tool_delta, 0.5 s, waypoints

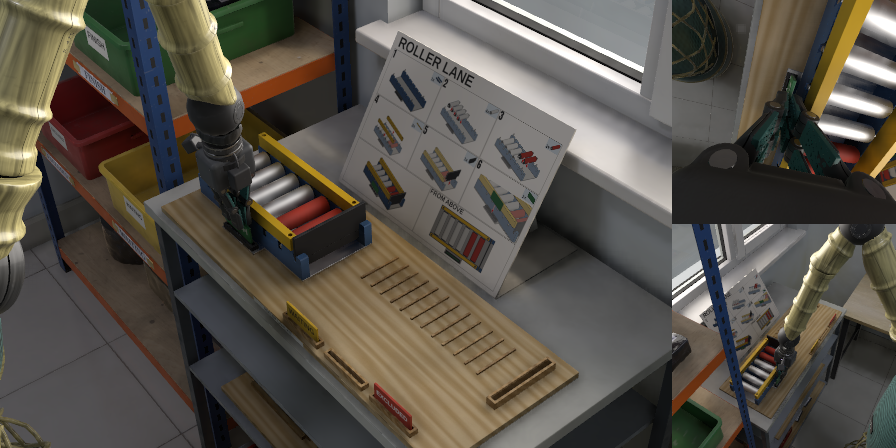R -222 1050 1338, 2 99 12, 79 -9 61, 3. Camera 1128, -3 63 78, 100 5 0

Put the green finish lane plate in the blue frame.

R498500509500497499497
